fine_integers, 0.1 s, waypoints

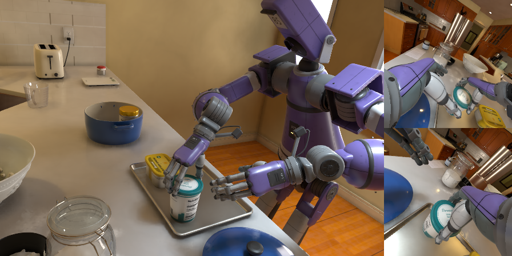R 580 131 113, 5 2 -100, 94 34 6, 92, tips 15 -9 124, 21 99 126, 4 99 125, -12 93 122. L 524 239 192, 29 -81 -50, -94 -34 0, 96, tips 15 12 123, 21 -106 124, 4 -106 125, -13 -107 122. Camera 954 746 588, -48 -79 -39, -87 47 11
58009,13062,11274,17857,25456,715,9233,1509,-863,12405,2103,9886,12555,390,9854,12542,-1220,9336,12196,52440,23912,19249,18961,-13248,10899,9600,1505,1199,12309,2107,-10565,12424,398,-10619,12530,-1253,-10691,12154

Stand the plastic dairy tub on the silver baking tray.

58020,13043,11275,17872,25453,697,7410,1509,-163,12605,2103,9486,12655,390,9554,12542,-1220,9235,12196,53354,21571,18055,18962,-13248,10900,9600,1500,1198,12308,2112,-10565,12424,398,-10618,12530,-1257,-10691,12154
